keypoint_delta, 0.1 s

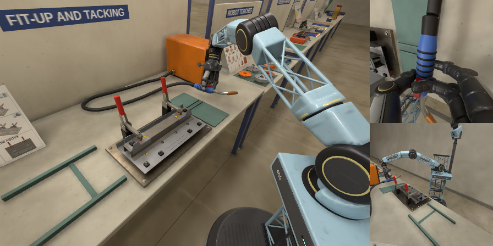R 179 530 1006, -11 92 -39, 57 37 73, 0, tips 0 -45 179, 30 10 173, 0 -25 133, -30 6 172. Base. Camera 1433, 3 64 77, 100 -5 0

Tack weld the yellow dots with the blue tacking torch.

R524524527507512528507508529t500520496i500485493m500500500r500490496 B500500500
